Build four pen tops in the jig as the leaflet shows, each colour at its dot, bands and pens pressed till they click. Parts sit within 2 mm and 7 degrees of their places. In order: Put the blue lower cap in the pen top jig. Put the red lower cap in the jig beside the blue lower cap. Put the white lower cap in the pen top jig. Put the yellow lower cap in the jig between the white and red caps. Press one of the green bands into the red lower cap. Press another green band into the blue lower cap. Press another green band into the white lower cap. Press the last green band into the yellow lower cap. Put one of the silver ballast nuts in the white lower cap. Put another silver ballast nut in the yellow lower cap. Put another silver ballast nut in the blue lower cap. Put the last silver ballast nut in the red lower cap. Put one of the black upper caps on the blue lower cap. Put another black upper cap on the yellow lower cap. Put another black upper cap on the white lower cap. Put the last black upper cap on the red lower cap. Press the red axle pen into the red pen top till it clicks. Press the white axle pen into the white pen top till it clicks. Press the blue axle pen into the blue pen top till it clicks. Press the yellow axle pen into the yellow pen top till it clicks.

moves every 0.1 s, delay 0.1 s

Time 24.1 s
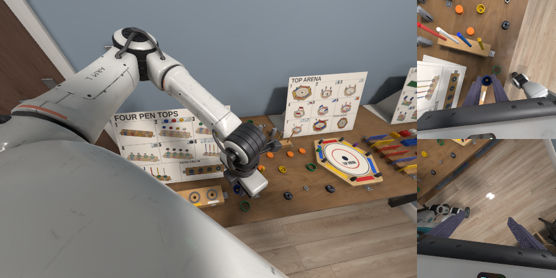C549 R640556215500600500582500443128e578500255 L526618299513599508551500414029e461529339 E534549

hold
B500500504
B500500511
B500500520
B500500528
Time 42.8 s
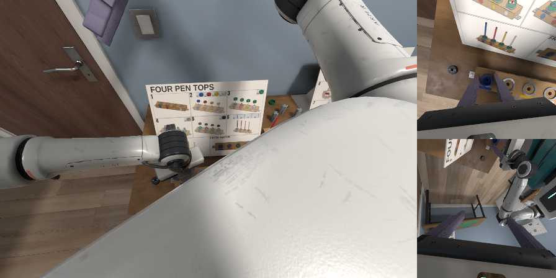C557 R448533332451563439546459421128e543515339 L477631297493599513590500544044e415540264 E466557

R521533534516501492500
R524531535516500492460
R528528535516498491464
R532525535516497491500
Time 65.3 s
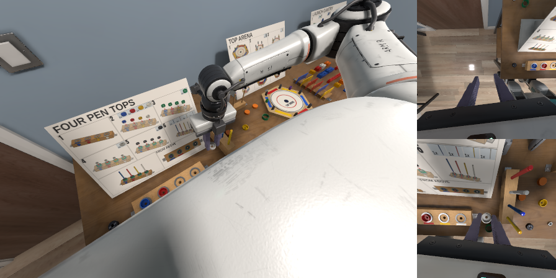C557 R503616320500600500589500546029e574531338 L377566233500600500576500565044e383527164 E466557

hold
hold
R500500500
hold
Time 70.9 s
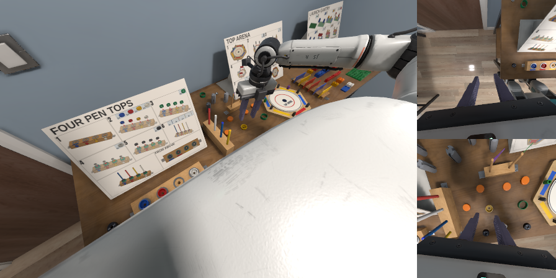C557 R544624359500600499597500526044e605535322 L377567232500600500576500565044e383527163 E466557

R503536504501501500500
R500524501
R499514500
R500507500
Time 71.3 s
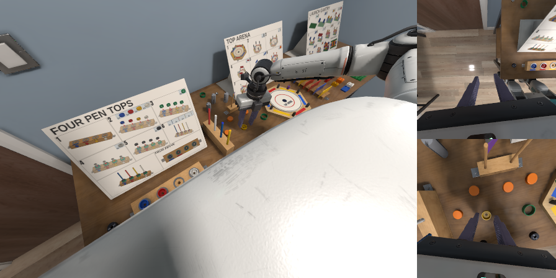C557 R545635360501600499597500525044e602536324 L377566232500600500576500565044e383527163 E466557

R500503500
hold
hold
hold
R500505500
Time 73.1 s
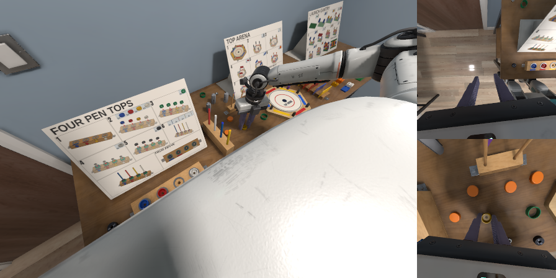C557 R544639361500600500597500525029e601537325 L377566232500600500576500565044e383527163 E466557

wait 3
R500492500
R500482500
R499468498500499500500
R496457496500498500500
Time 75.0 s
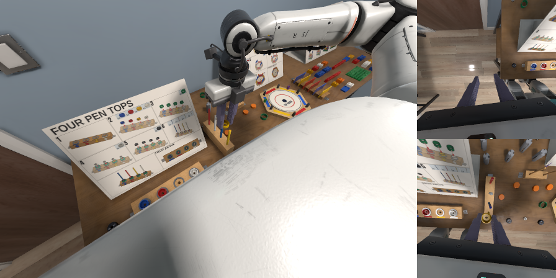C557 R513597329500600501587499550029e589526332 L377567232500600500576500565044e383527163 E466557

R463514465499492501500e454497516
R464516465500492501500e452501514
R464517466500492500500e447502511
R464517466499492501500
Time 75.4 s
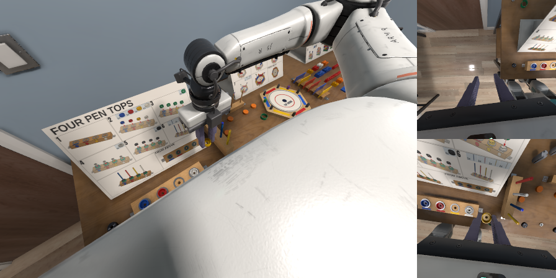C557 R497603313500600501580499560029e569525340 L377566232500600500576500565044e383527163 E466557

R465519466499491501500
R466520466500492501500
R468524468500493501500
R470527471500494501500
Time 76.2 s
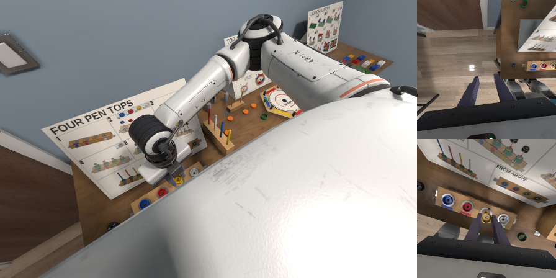C557 R473624290500600500568500573029e528537338 L377566232500600500576500565044e383527163 E466557

R500506501
R501503500
hold
R500501500
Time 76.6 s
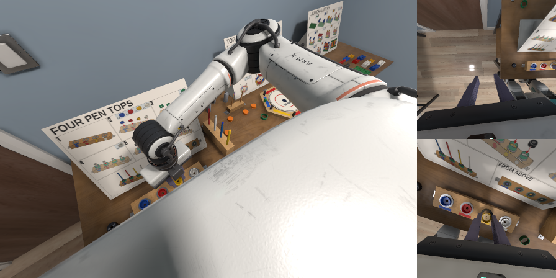C557 R473627290500600500569500573029e527538337 L377566232500600500576500565044e383527163 E466557

hold
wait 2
R500504500
R500509501
R500510501
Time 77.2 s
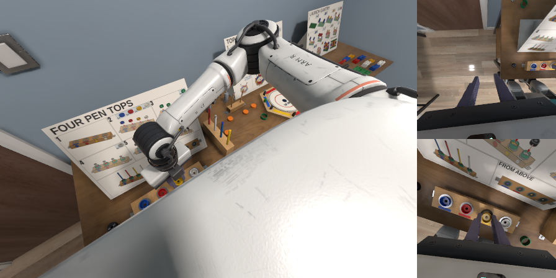C557 R473629290500600500569500573029e527539337 L377566232500600500576500565044e383527163 E466557

R499507500
R499505500
R500503500500500500515
hold
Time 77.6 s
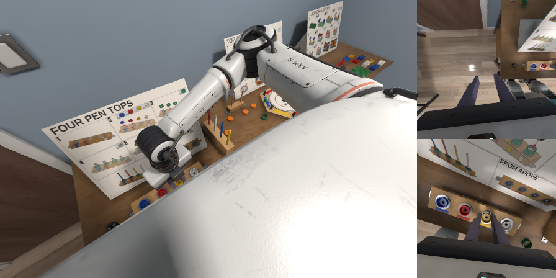C557 R473632290500600500569500573029e527541337 L377566232500600500576500565044e383527163 E466557

hold
hold
hold
hold
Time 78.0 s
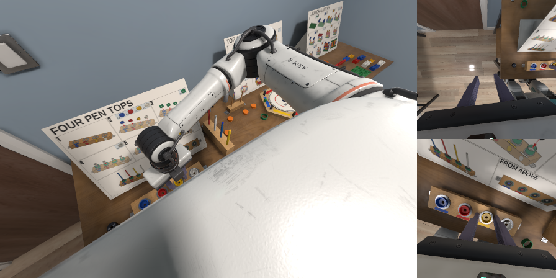C557 R473632290500600500568500573044e527541337 L377566232500600500576500565044e383527163 E466557

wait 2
R500492500501500500506
R501482501
R504468504500502500500
R510458509500505500500
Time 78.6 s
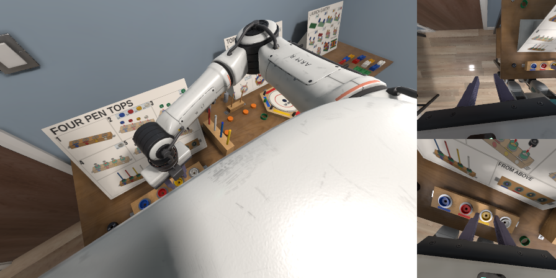C557 R473626291500600500569500573049e527539337 L377566232500600500576500565044e383527163 E466557

R518456516500509500500
R525461522500512499500
R531468527499515499500
R535473530499518499500
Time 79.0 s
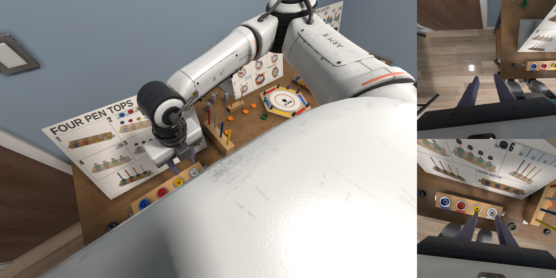C557 R482608298500600500579500562050e540528341 L377566232500600500576500565044e383527163 E466557

R538479532500519499500e557488499
R539484532500518499500e556491494
R540487533500518499500
R541490534500518499500
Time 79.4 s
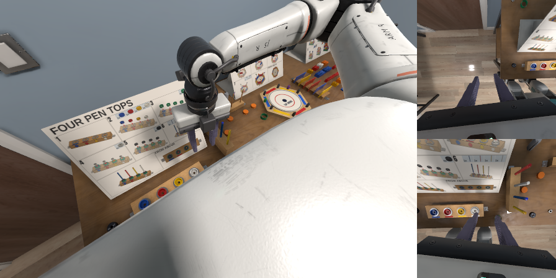C557 R501599314500600500594500534050e572524339 L377566232500600500576500565044e383527163 E466557

R542494533500518499500
R543497533501518499500
R542501533501518499500
R542504533500519499500
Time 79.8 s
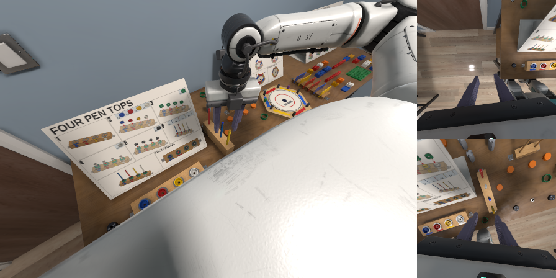C557 R517597327499600500599501511050e590526332 L377566232500600500576500565044e383527163 E466557

R542506534500519499500
R541508534501518499500
R540511534501518499500
R540512534501518499500
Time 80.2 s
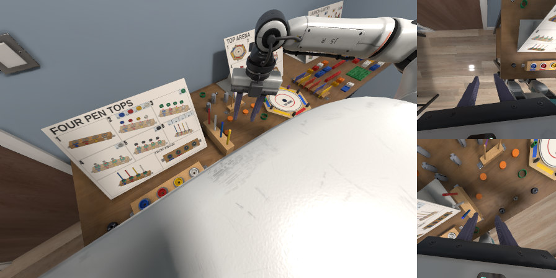C557 R535600341500600500598500482050e606531321 L377566232500600500576500565044e383527163 E466557

R539512535500518499500
R538513536501518500500
R537516535501518500500
R536518535501518499500
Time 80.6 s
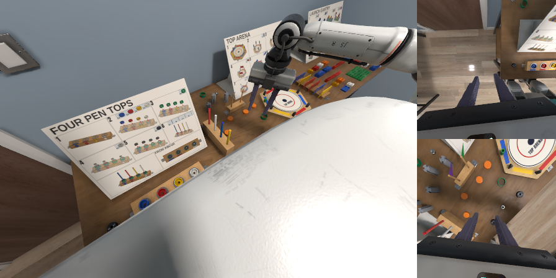C557 R552606357500600499590500456050e613534313 L377566232500600500576500565044e383527163 E466557

R535521535501517499500
R533525533501517500500
R529532529501514500500
R524537525501511499500
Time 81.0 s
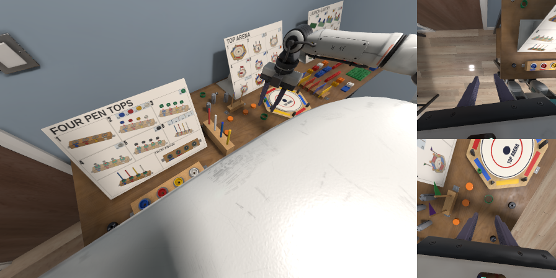C557 R569618373500600499574500433050e612535314 L377566232500600500576500565044e383527163 E466557

R515539517501507499500
R507536510501503500500e490500511 Le501500500
R502526504
R499514502
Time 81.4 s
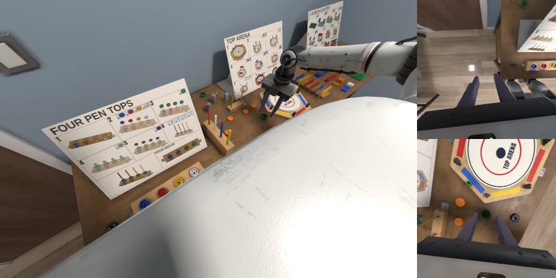C557 R574632378500600499569499428050e609536317 L377566232500600500576500565044e383528163 E466557

R499508499
R499504500
hold
hold
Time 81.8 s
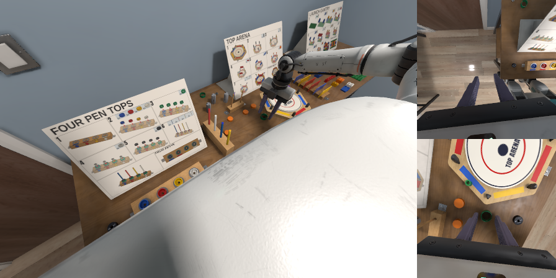C557 R573635378500600500569500428050e608536319 L377566232500600500576500565044e383528163 E466557

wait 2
R500507500
R500513500
R501512500
R500506500
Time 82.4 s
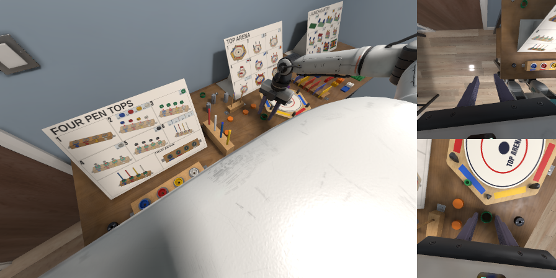C557 R573638378500600500569500428050e607537320 L377566232500600500576500565044e383528163 E466557

R500502500
hold
hold
R500500500500500500460
R500500500500501500460
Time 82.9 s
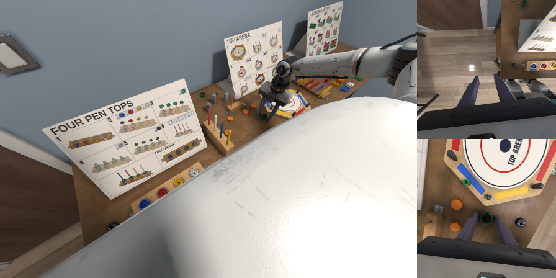C557 R573640378500600500569500428050e606537320 L377566232500600500576500565044e383528163 E466557

R500500500500501500460
hold
R500500500500499500466
hold
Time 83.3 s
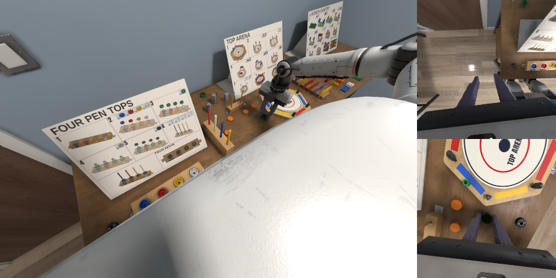C557 R573640378500600500569500427033e606537320 L377566232500600500576500565044e383528163 E466557

hold
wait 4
R500492500
R500482500
R498468498500499500500
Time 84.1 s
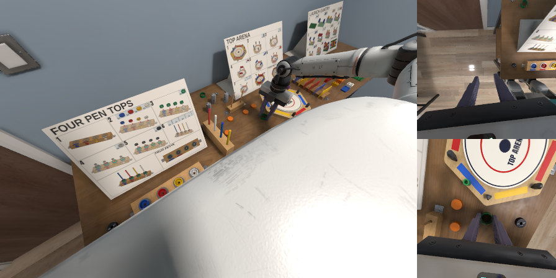C557 R573639378500600500569500428033e607537320 L377566232500600500576500565044e383528163 E466557

R494457495500497500500
R489453491499494500500
R484454487499490500500
R477458482499487500500
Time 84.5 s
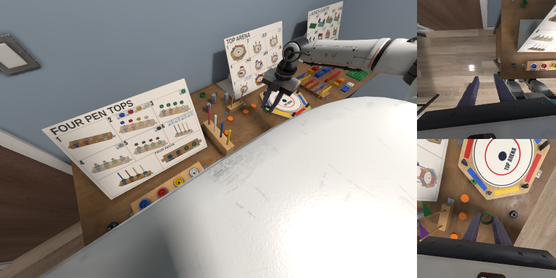C557 R571622376500600501573500431033e611535315 L377566232500600500576500565044e383528163 E466557

R472463477499486500500
R467470474499485500500
R464477471499484500500
R462482469499484500500
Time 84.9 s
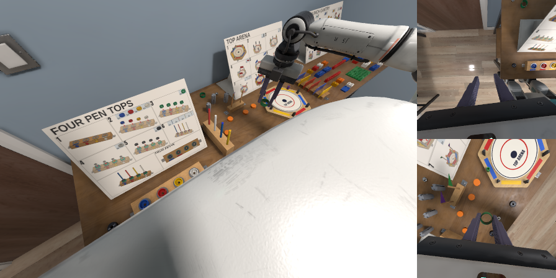C557 R559605366500600501585500448033e613534313 L377566232500600500576500565044e383528163 E466557

R460486468499484500500
R460490467499484500500
R460493467499484500500e484492516 Le501500500
R460495467499484500500e481491518
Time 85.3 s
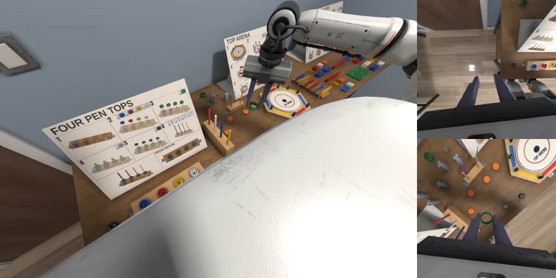C557 R542598353501600500595500470033e608533318 L377566232500600500576500565044e383527163 E466557

R460496467500484501500e476490519
R460499466499485501500
R460499466499485501500
R460501466499484501500
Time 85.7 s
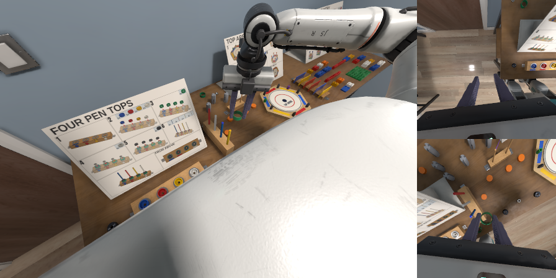C557 R522597336501600500600499497033e595527329 L377566232500600500576500565044e383527163 E466557

R460503465500484501500
R460504465500485500500e455490520
R461505466499485500500e451491517
R461506466499485501500e448495513
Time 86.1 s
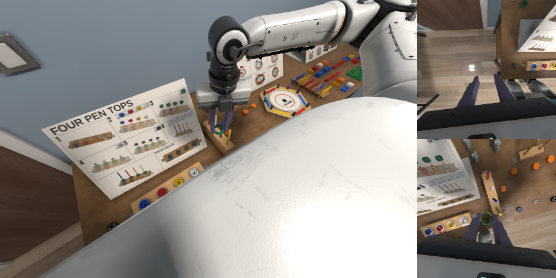C557 R507598323501600501598499517033e580525336 L377566232500600500576500565044e383527163 E466557

R461507466499485501500e447497510
R461507466500484501500
R461508466500485501500
R462509466499485501500
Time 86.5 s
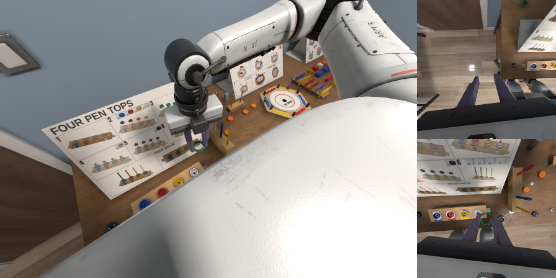C557 R490601308501600500592499540033e556523341 L377566232500600500576500565044e383527163 E466557

R462511466499485501500
R462514467500485501500
R463518468500486501500e448508485
R466524470500488501500
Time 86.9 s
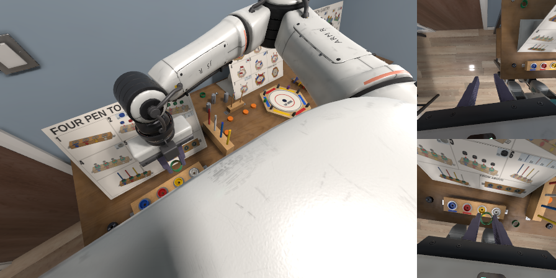C557 R473606293501600500580499560033e531526338 L377566232500600500576500565044e383527163 E466557

R470530474500491501500
R480533482500495501500
R488532491500497501500
R495524497
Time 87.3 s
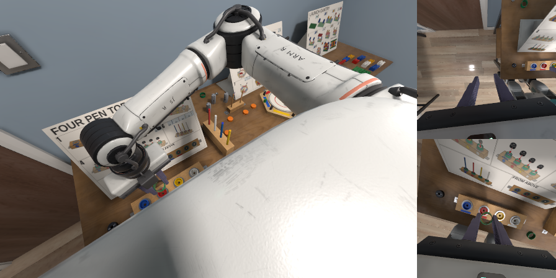C557 R460618282501600500571499570033e513533331 L377567232500600500576500565044e383527163 E466557

R499515499
R500507500
R500503501
hold
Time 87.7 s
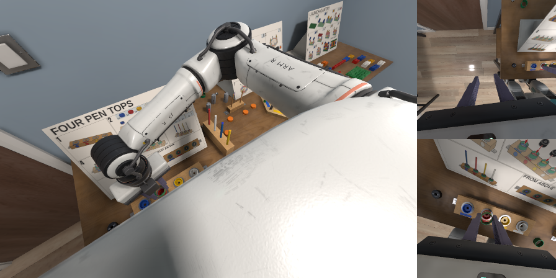C557 R459626281500600500570500571033e511537330 L377567232500600500576500565044e383527163 E466557

hold
hold
R500504500
R501508500
R501509500
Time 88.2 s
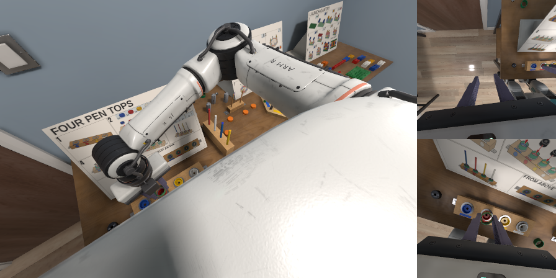C557 R459627281500600500570500571033e512538330 L377567232500600500576500565044e383527163 E466557

R500508500
R499509500
R500509500
R500508500
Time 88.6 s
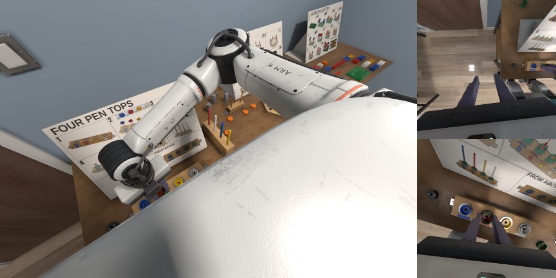C557 R459630281500600500570500571033e511540330 L377567232500600500576500565044e383527163 E466557

R500509500
R500512500
R500513500
R500514500
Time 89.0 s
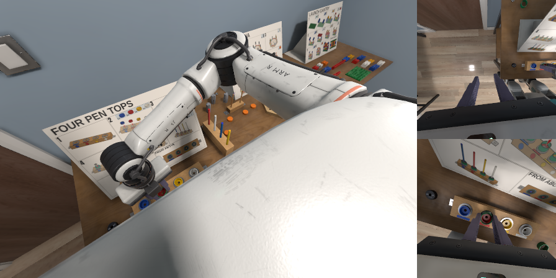C557 R459632281500600501570500571033e511541330 L377567233500600500576500565044e383528163 E466557

hold
hold
hold
R500508500
R500504500
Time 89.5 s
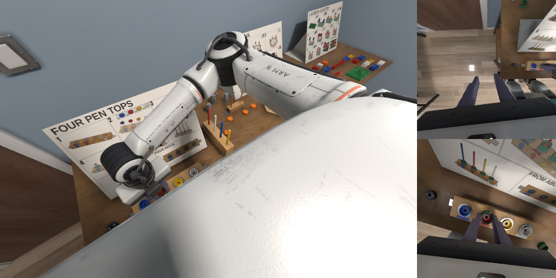C557 R459632281500600501570500571033e511541330 L377567232500600500576500565044e383528163 E466557

R500501500
R500500500499500500517
hold
hold
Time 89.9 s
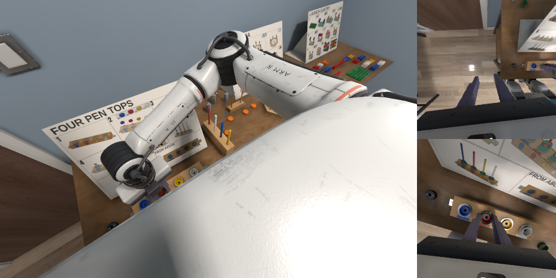C557 R459631281500600500570500571033e511541330 L377566232500600500576500565044e383527163 E466557

hold
hold
hold
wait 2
R500491500
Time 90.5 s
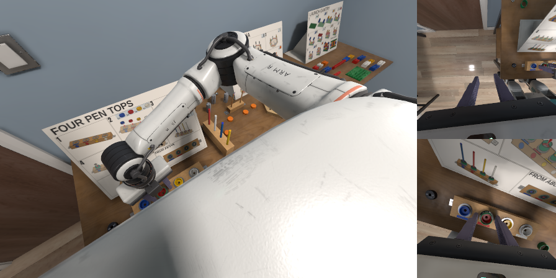C557 R459632281500600500570500571050e511541330 L377566232500600500576500565044e383527163 E466557

R501481501
R505469508
R510461518501501500500
R516462528502503501500
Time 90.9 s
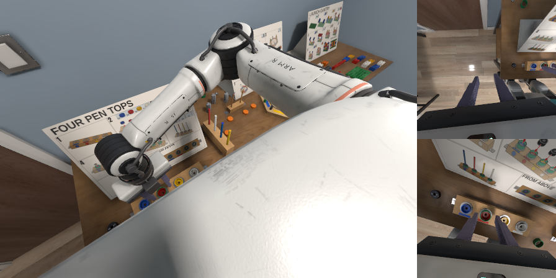C557 R460624282500600500570500571050e514536331 L377567232500600500576500565044e383527163 E466557

R520468535502504502500
R523474541503505502500
R525479544503505502500
R526483545503505503500
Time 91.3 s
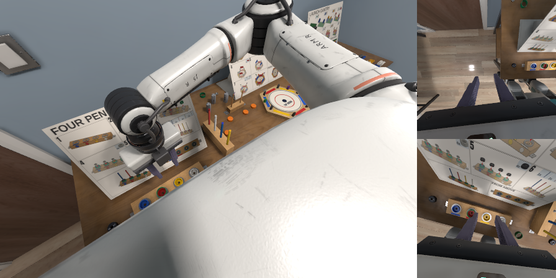C557 R468609297497600504574500567050e530527338 L377567232500600500576500565044e383527163 E466557

R526485545504506503500e549488505
R527487546504506502500
R527489546504506502500
R528491546504506502500
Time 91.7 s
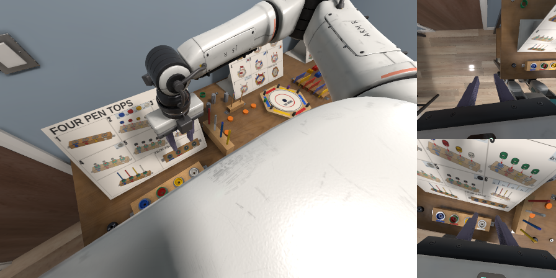C557 R480601317492599509580501561050e553522341 L377566232500600500576500565044e383527163 E466557

R529492547505506502500
R529494547505506502500
R527495547504506502500
R523498550504506502500e528503491
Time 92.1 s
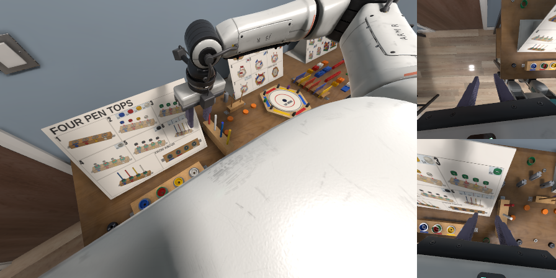C557 R492598337489598516585501553050e573523338 L377566232500600500576500565044e383527163 E466557

R519501552505506501500e520502493
R512503553505506501500e509504497
R505505554505506502500e501504500
R500507555505506502500
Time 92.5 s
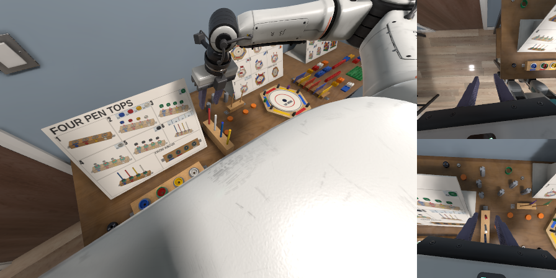C557 R501598360488597522589500546050e583525335 L377566232500600500576500565044e383527163 E466557

R496509555505506502500
R492510554505506502500
R490511554505506502500
R489513553506506502500
